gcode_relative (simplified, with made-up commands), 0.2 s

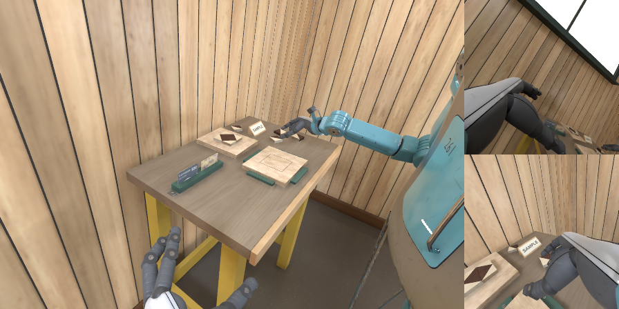R 456 -492 88, 78 10 -61, 15 -99 3, 47, tips 16 5 124, 15 89 126, 6 43 74. L 426 243 199, 6 -99 -12, -95 -2 -32, 96, tips 15 12 123, 21 -106 124, 4 -106 125. Base. Camera 344 433 476, 29 -82 -49, -93 -37 8

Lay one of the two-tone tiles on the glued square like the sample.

T1 G91 G1 X-26.9 Y-38.1 Z-6.4 A0.5 B0.1 C-7.3 S46.5
